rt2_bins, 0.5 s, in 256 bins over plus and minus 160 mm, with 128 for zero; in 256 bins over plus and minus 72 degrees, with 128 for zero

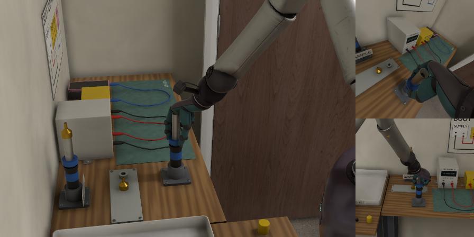R 582 -163 132, 8 26 -96, 85 -52 -7, 32, tips 15 22 124, 24 68 125, 6 69 126, -10 42 56, -22 42 51. Camera 114 805 779, 38 -79 -48, -90 -44 1

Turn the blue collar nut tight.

0 128 128 129 128 128 103 209 128 128 128 128 128 128 128 128 128 128 128 128 128 128 128
